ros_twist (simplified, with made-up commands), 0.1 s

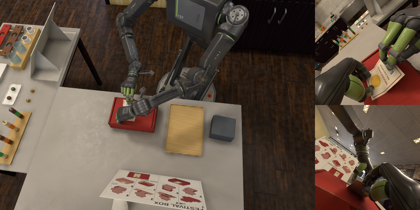R 553 -57 894, 77 40 -50, 45 21 87, 0, tips 15 40 124, 24 54 124, 6 54 125, -10 43 56, -22 42 51. L 629 -22 869, 1 -1 -100, -47 88 -1, 22, tips 16 -30 123, 21 -67 125, 4 -67 124, -12 -70 122, -28 -73 109. Base. Camera 896 428 2011, -33 -28 -90, -59 81 -4

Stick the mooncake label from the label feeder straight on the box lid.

right_twist: {linear: {x: 0.000, y: 0.000, z: 0.000}, angular: {x: 0.00, y: 0.00, z: 0.00}}
right_gripper: {position: 0.001}
right_thumb: {thumb_x: 0.000, thumb_y: 0.000, thumb_z: 0.000}
right_index: {index_x: 0.000, index_y: 0.000, index_z: 0.000}
right_middle: {middle_x: 0.000, middle_y: 0.000, middle_z: 0.000}
right_ring: {ring_x: 0.000, ring_y: 0.000, ring_z: 0.000}
right_little: {little_x: 0.000, little_y: 0.000, little_z: 0.000}
left_twist: {linear: {x: 0.000, y: 0.000, z: 0.000}, angular: {x: 0.00, y: 0.00, z: 0.00}}
left_gripper: {position: 0.029}
left_thumb: {thumb_x: 0.000, thumb_y: 0.000, thumb_z: 0.000}
left_index: {index_x: 0.000, index_y: 0.000, index_z: 0.000}
left_middle: {middle_x: 0.000, middle_y: 0.000, middle_z: 0.000}
left_ring: {ring_x: 0.000, ring_y: 0.000, ring_z: 0.000}
left_little: {little_x: 0.000, little_y: 0.000, little_z: 0.000}
cmd_vel: {linear: {x: 0.000, y: 0.000}, angular: {z: 0.00}}
